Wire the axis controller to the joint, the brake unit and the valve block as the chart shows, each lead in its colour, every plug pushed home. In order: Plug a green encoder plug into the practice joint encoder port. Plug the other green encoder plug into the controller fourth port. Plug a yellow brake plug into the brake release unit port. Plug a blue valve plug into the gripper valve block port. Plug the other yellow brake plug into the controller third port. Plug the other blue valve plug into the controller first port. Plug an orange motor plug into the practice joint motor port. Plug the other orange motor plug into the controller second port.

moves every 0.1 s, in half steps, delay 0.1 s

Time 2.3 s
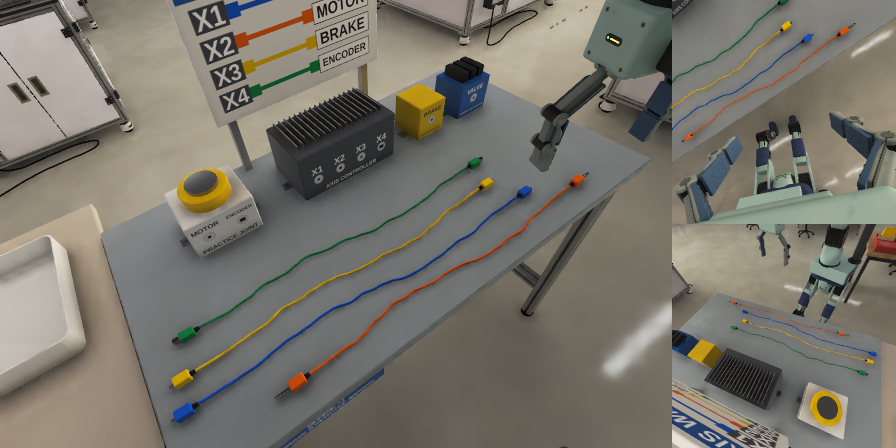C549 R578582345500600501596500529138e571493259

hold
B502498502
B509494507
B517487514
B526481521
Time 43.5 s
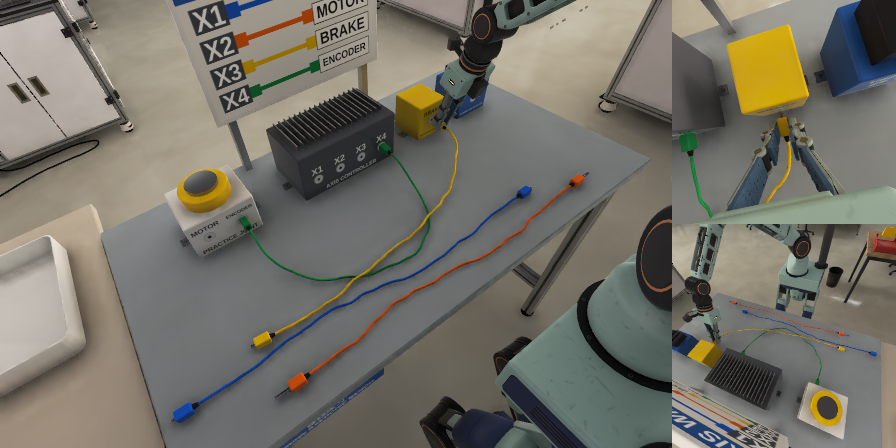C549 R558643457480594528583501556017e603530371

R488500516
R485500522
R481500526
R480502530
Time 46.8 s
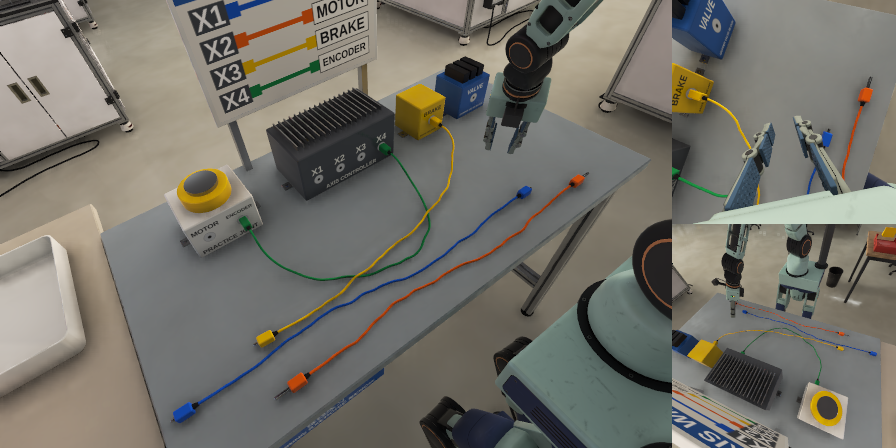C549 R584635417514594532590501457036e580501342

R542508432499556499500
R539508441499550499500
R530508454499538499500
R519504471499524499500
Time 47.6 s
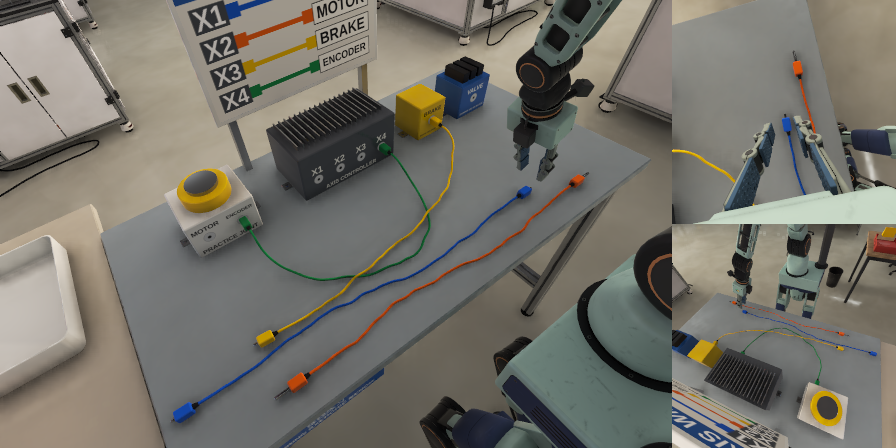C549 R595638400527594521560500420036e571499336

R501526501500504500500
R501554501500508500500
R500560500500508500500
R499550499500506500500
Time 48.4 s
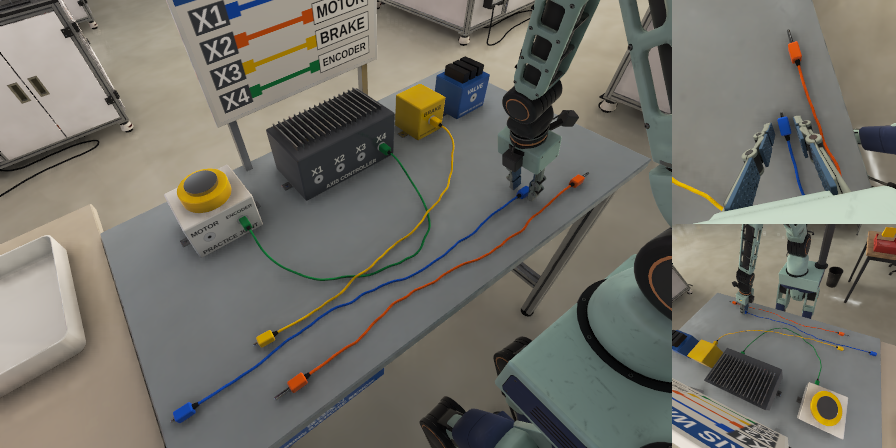C549 R595654400529594519556500417036e563509349

hold
R500500500
R500500500500500500464
hold
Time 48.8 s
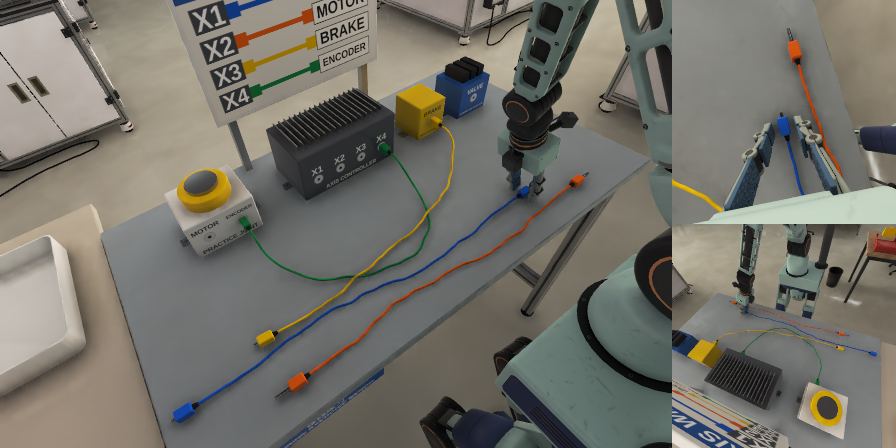C549 R595654400528594519556500417036e562510349

hold
hold
hold
hold
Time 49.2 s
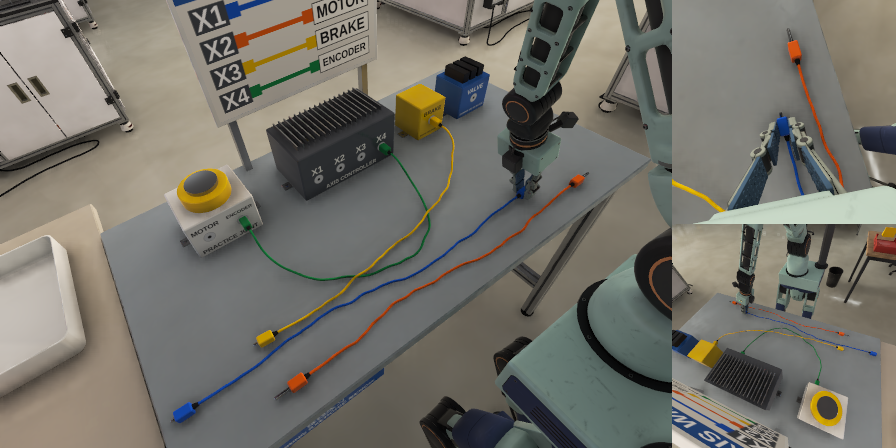C549 R595654400528594519556500417017e562510349

hold
hold
R500478511500490500500
R501454525500480500500
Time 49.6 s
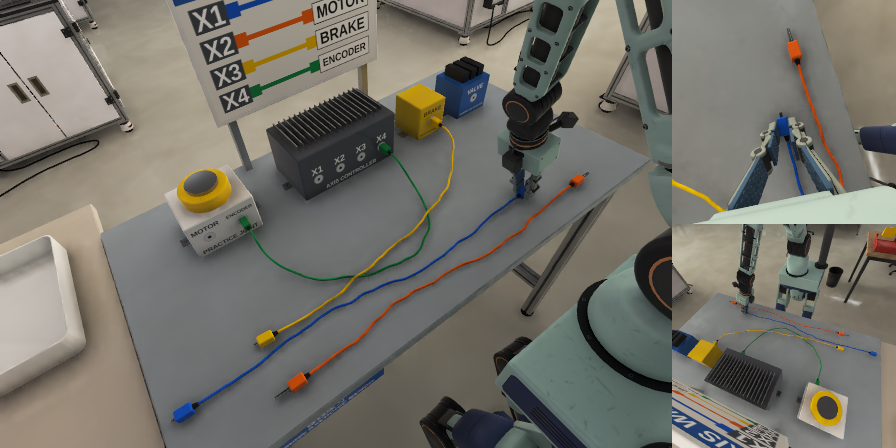C549 R595653401528594519556500417017e562510349

R503440544500470500500
R503444558500460500500
R504460575500452500500
R504480583499448501500
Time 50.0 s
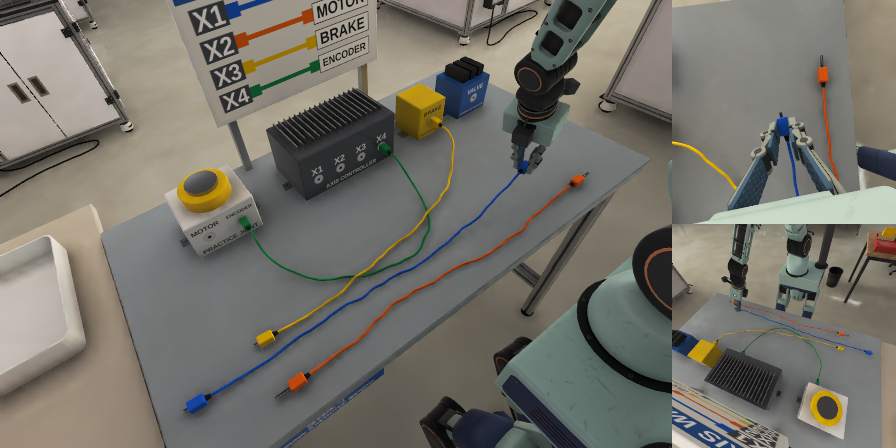C549 R595641411523594526576500434017e573503344

R503494588500444503500
R504500589501444501500
R504502589501444501500
R501502589501444501500e602538538
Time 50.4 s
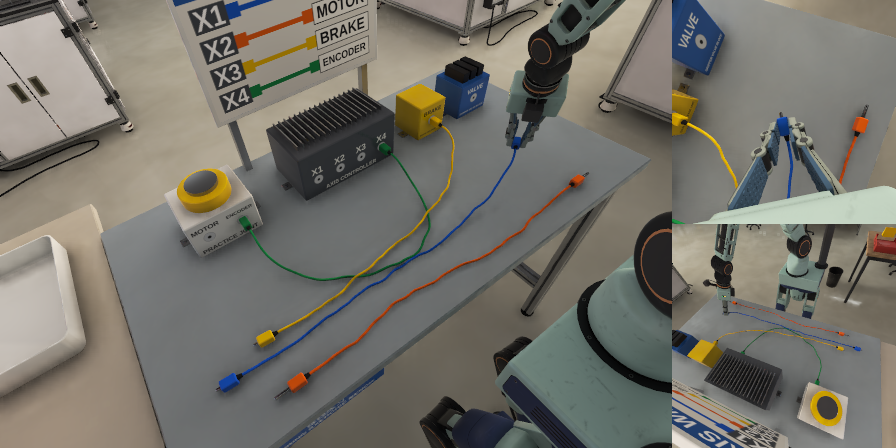C549 R596640430511594532595499470017e589506350

R503500590503442503500e606548536
R503500590503442503500e600560536
R501502589501444501500
R503502588501446501500
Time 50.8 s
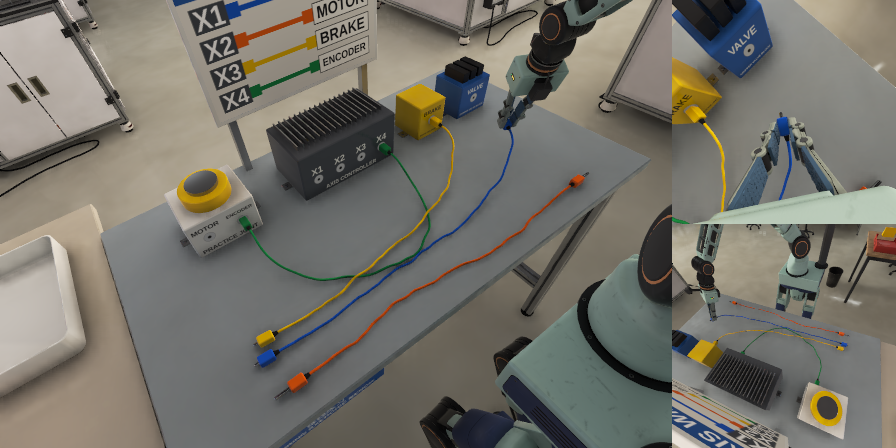C549 R597640449496594533599500512017e610516359

R498504581501452501500
R492508572501458501500
R482512563503466500500
R479516552503476500500
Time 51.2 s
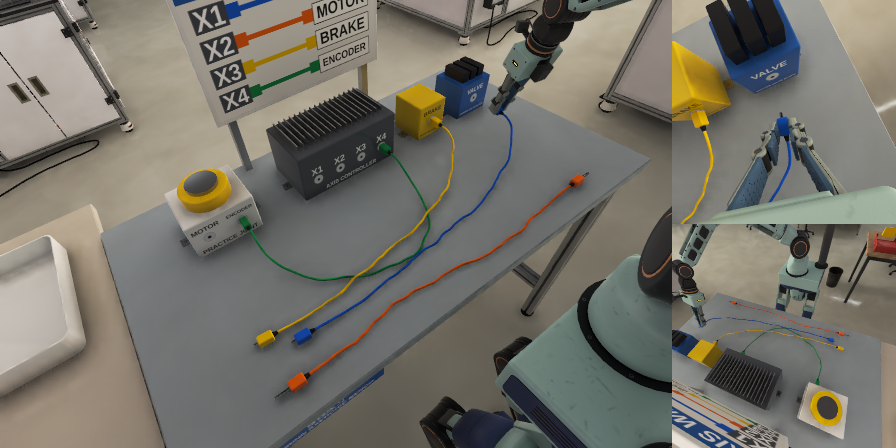C549 R596641466484594529589501545017e623534368

R477514542503482500500
R480512533503486500500
R488506519
R495502506500498500500
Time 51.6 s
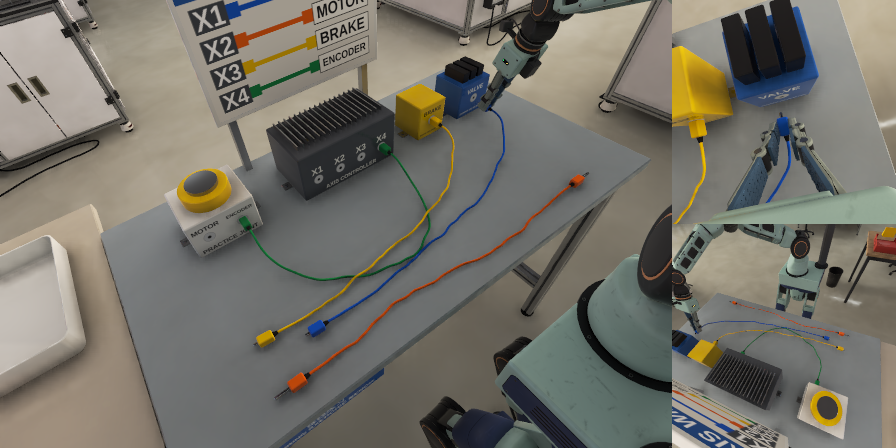C549 R592644475481594528583500556017e621545374

hold
R500500500
R501500501
R500498514
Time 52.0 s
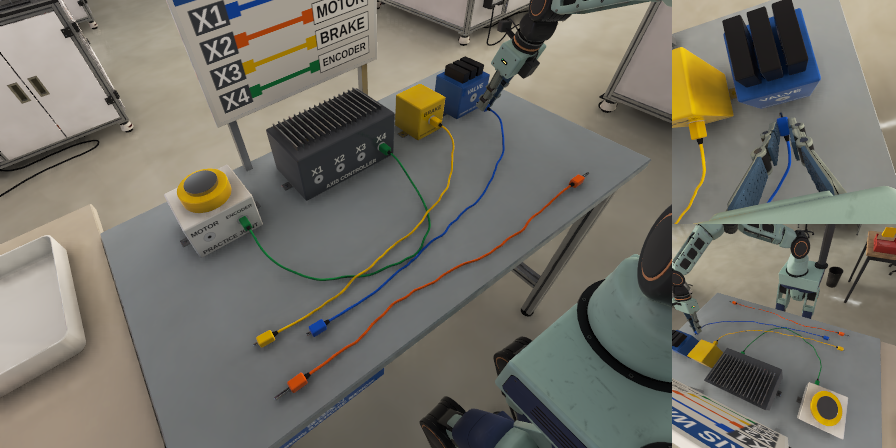C549 R592644475481594528583500556017e621546375

R501496525
R497496527
R494498519
R491500516
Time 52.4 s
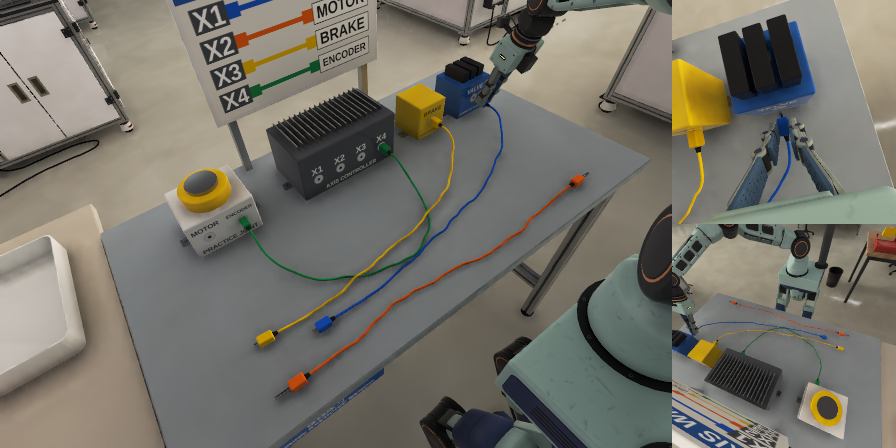C549 R591643480480594528583501556017e619550377

R491500516
R488500519
R485500522
R482500525
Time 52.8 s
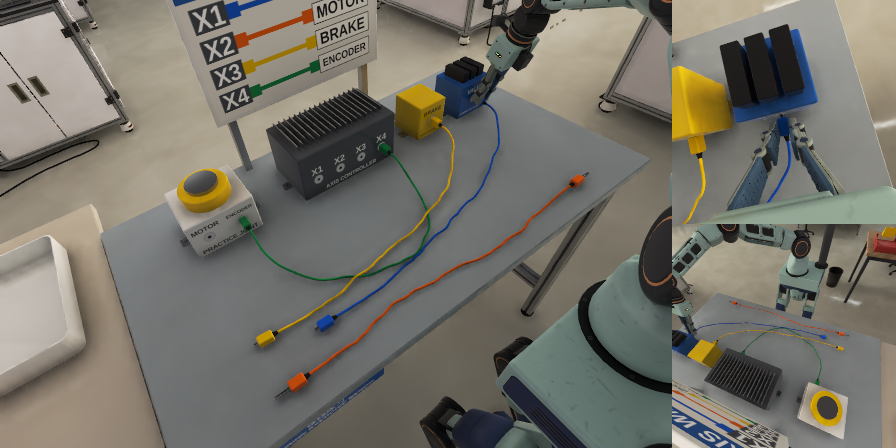C549 R590643482481595526582501557017e616553379

R481502529
R482502525
hold
hold
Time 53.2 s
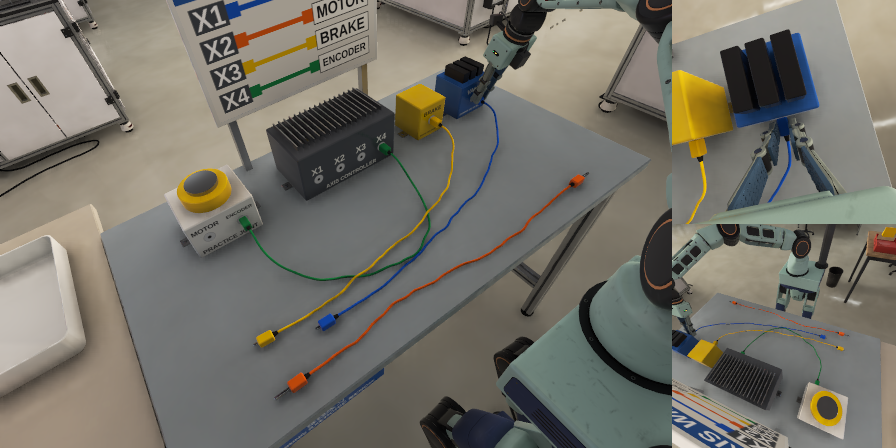C549 R589643483481595526582501557017e613556381

R495500509
R501500499
R503500497
R503498497
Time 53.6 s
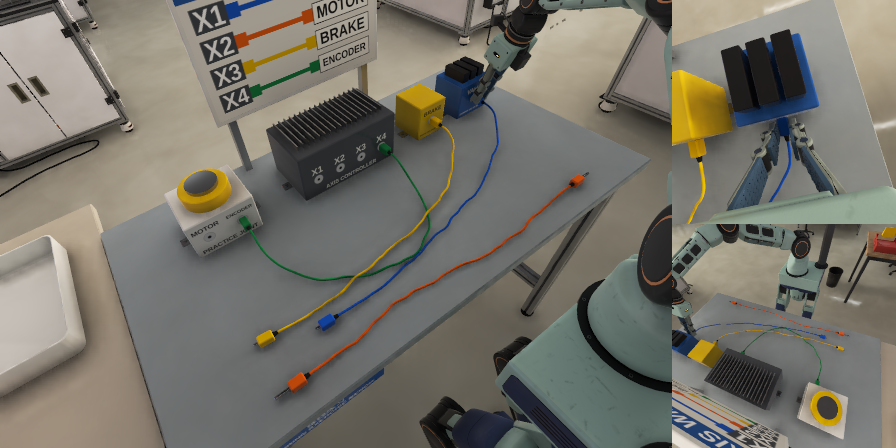C549 R589643483481594528583500556017e615553380

hold
hold
R500498500500500500519
hold
hold
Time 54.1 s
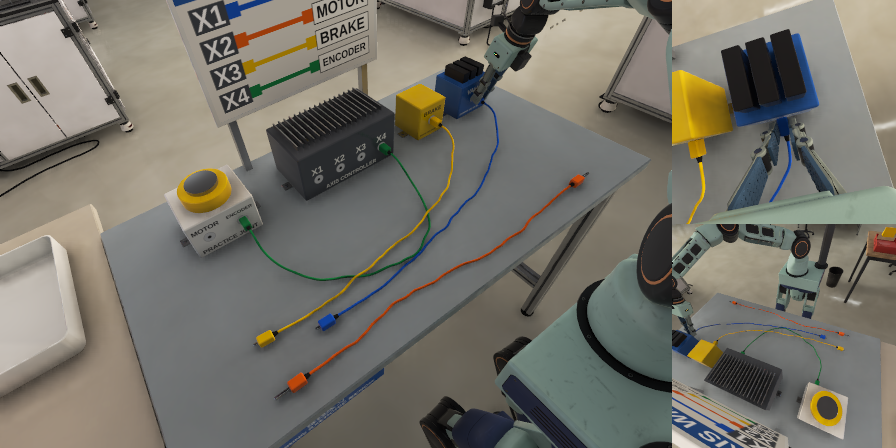C549 R589643483481594528583500556019e615553380

hold
hold
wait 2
R508476488
R515450470e529452472
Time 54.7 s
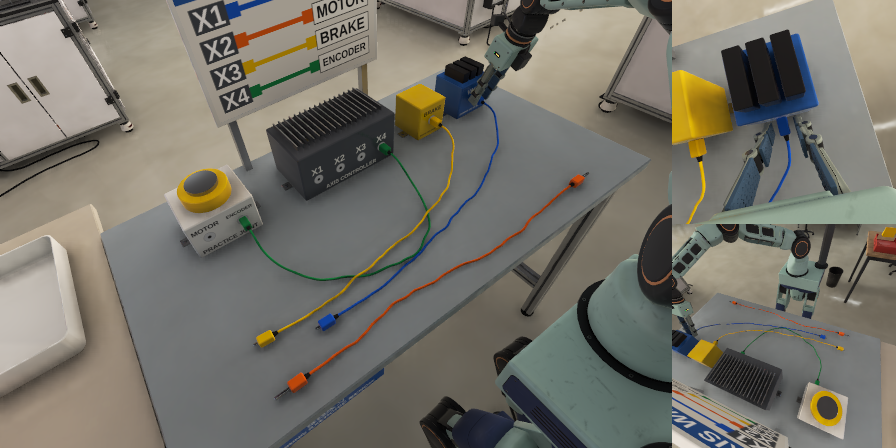C549 R590643482481594528583500556036e615552379

R505438447500494500500
R481450430500488500500
R449472417500482500500
R425492405499476501500
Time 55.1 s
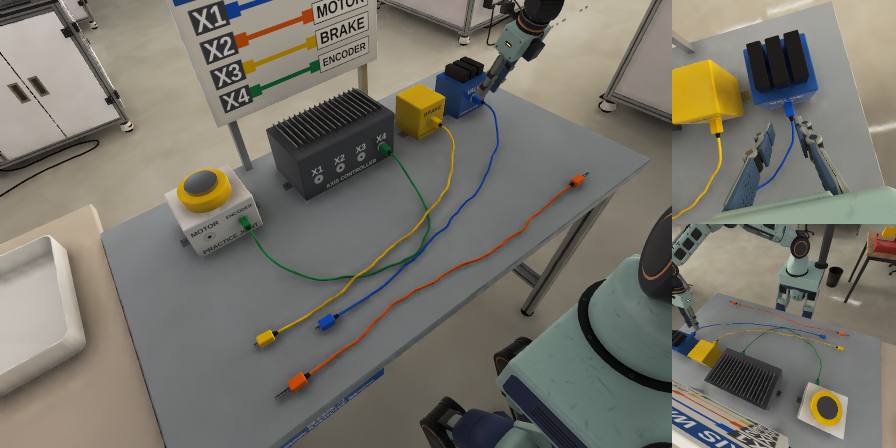C549 R590632472480594528580499560036e621539371

R415504401497474500500
R412504401497472500500e496458469
R412504401499472501500e495466473
R412504401499474501500e489466476
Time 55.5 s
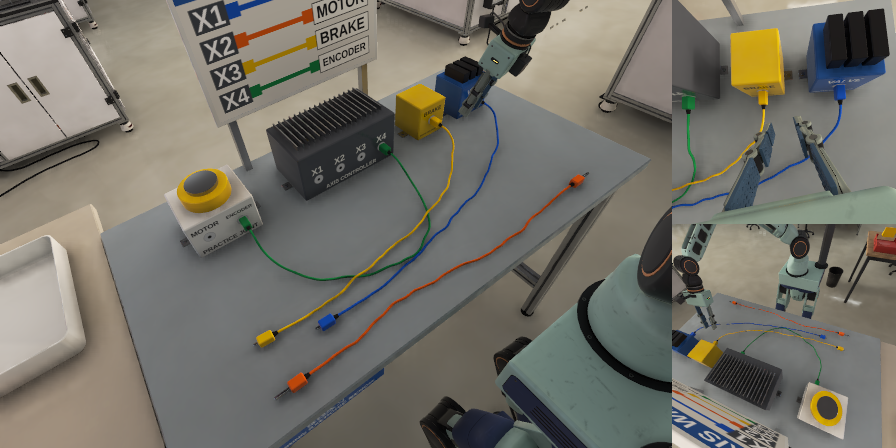C549 R572631452476594524568499573036e621526363

R412504401497474500500
R410504400497472500500
R412504401499472501500
R415504401499474501500
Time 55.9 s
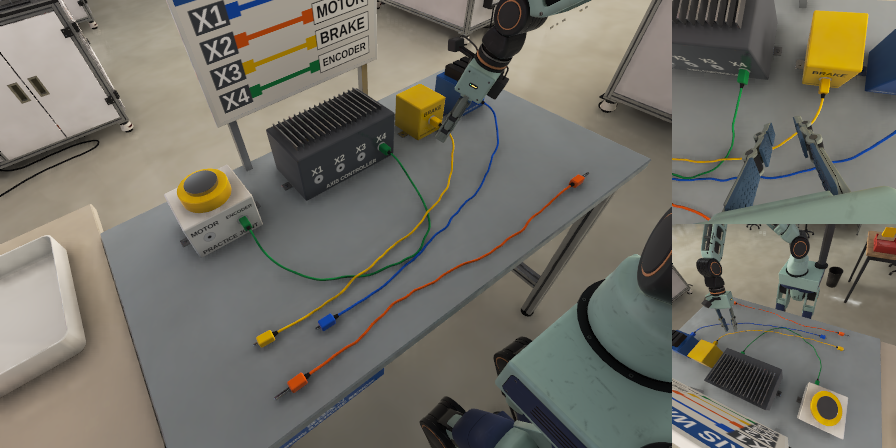C549 R553632430471594519552499585036e617519358

R413504402497474500500
R412504401497474500500e467486497
R413504402499474501500
R415504401499472501500
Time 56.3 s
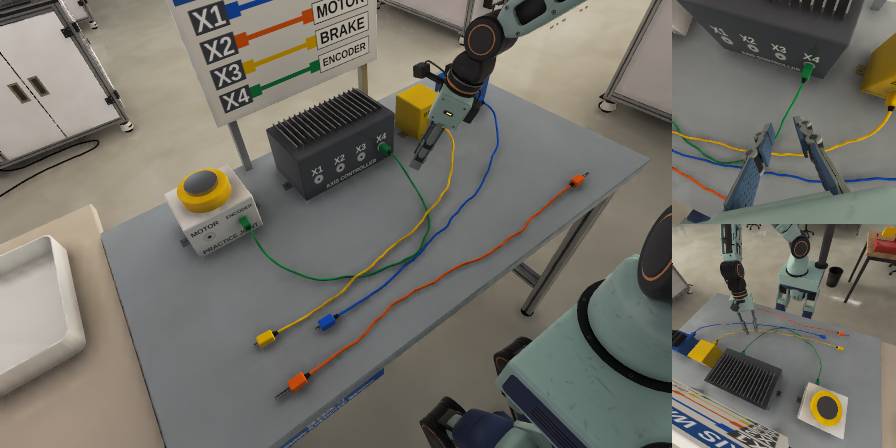C549 R534633409469594512535499594036e609513356

R413504399499472501500
R413506399499474501500
R415504404500474500500
R415504404500474500500
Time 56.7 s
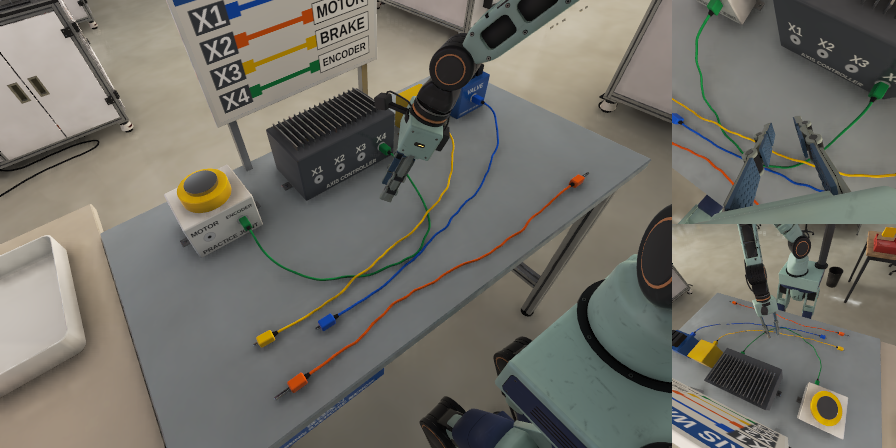C549 R515634387466594506515500599036e598510355

R413504402499474501500
R416504402497474500500e437508506
R415504401497474500500e434510506
R413504402500474500500e428512501
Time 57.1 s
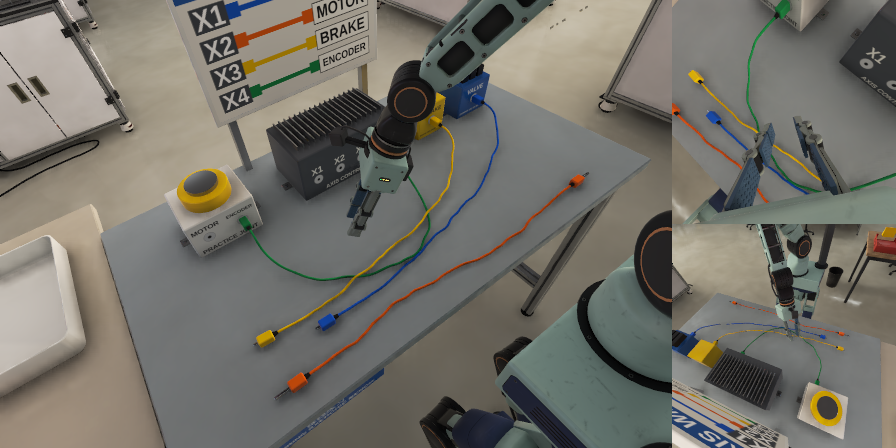C549 R497635366466594499496500600036e583509354

R415506404500474500500e425514498
R415506401499472501500
R415504401499474501500
R415502404500474503500
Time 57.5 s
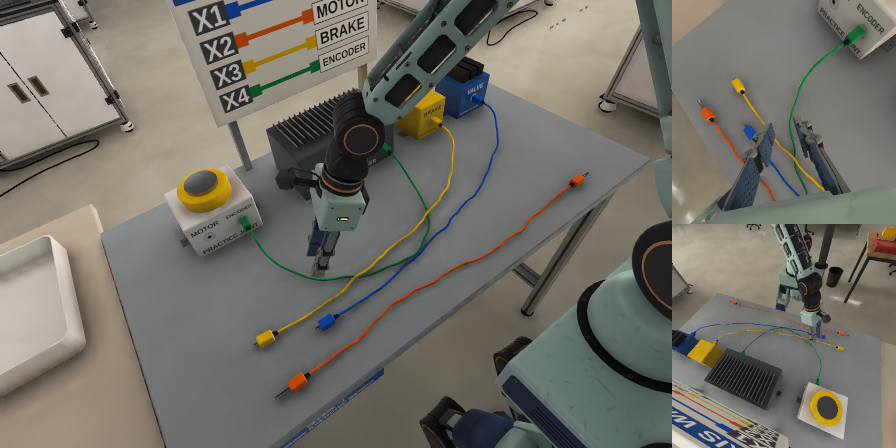C549 R478637344468594492476500597036e566512354

R421504409500476503500
R431504422500480500500
R449502441500484500500
R466500460499488501500
